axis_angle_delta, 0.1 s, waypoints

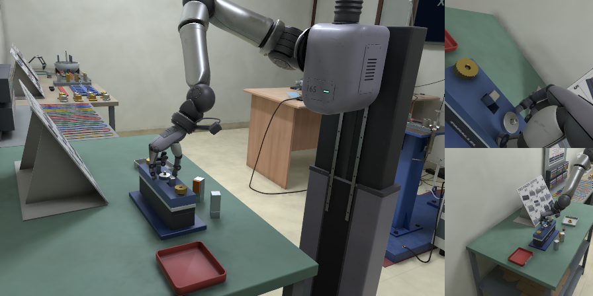R 478 -154 104, 0 0 -100, 99 -15 0, 24, tips 13 14 105, 13 65 105, 6 36 62, -8 34 56. Base. Camera 886 547 436, -61 -73 -31, -78 63 5

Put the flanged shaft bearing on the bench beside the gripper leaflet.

position: 0.0 0.0 -0.1; rotation: -0.41 -0.88 0.25 0.3; gripper: 2.2; thumb: 0.0 0.3 0.0; index: 0.0 -0.2 0.0; middle: 0.0 0.0 0.0; ring: 0.0 0.0 0.0
base: 0.0 0.0 0.0
